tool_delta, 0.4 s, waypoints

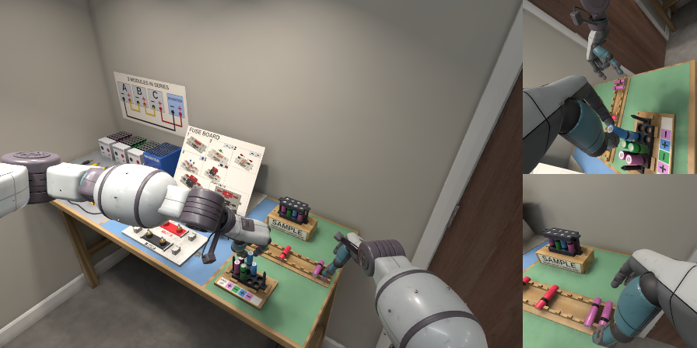R 250 680 641, -40 88 23, 50 0 87, 57, tips 22 5 154, 21 110 155, 8 54 93. L -8 605 595, -5 93 36, -97 4 -22, 4, tips 22 -41 153, 25 -74 155, 9 -55 79. Base. Camera 1622, 2 50 86, 100 -4 0

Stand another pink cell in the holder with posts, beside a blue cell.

R492501512500498501500t500499500i500500500m500500500 L499500500500500500496t502489497i501510497m500500500 B500500500
